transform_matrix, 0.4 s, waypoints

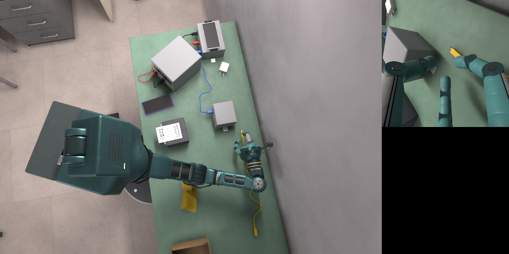R 463 247 67, -29 65 -70, 25 -66 -71, 31, tips 0 -24 152, 21 12 152, -21 12 152. Base. Camera 270 6 1253, -5 19 -98, 96 27 0
matrix: 0.925 0.247 -0.287 0.463 0.378 -0.660 0.649 0.247 -0.029 -0.709 -0.704 0.067; gripper: 0.031; thumb: 0.000 -0.024 0.152; index: 0.021 0.012 0.152; middle: -0.021 0.012 0.152
base: 0.000 0.000 0.000

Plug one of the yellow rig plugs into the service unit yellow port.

matrix: 0.937 0.248 -0.246 0.475 0.350 -0.665 0.660 0.242 0.000 -0.704 -0.710 0.054; thumb: 0.000 -0.023 0.152; index: 0.020 0.012 0.152; middle: -0.020 0.011 0.152
